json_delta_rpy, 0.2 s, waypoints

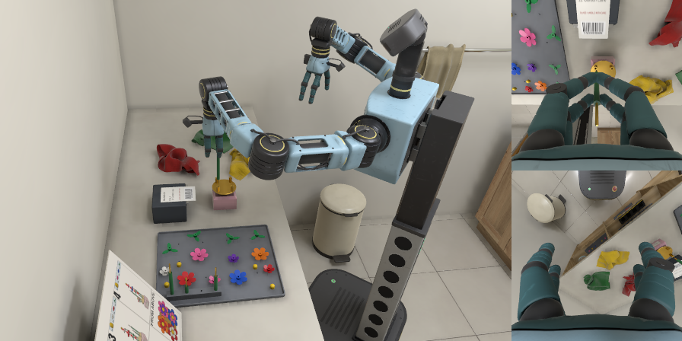R 344 -51 1189, 0 0 -100, 0 100 0, 112, tips 19 -66 131, 19 66 131, -19 66 131, -19 -66 131. L 506 325 1073, 0 0 -100, 65 -76 0, 0, tips 19 5 130, 19 -6 130, -19 -10 131, -19 10 131. Base. Camera -180 1256 1855, 40 -70 -59, -85 -53 6

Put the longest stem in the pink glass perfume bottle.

{"right": {"position": {"x": 0.2, "y": -0.1, "z": -0.1}, "rotation": {"roll": 0.1, "pitch": 0.0, "yaw": 0.0}}, "left": {"position": {"x": 0.5, "y": 0.6, "z": -0.9}, "rotation": {"roll": 0.0, "pitch": -0.1, "yaw": -0.1}, "thumb": {"thumb_x": 0.0, "thumb_y": -7.7, "thumb_z": -3.7}, "index": {"index_x": 0.0, "index_y": 12.0, "index_z": -5.9}, "middle": {"middle_x": 0.0, "middle_y": 14.9, "middle_z": -6.7}, "ring": {"ring_x": 0.0, "ring_y": -14.9, "ring_z": -6.7}}}
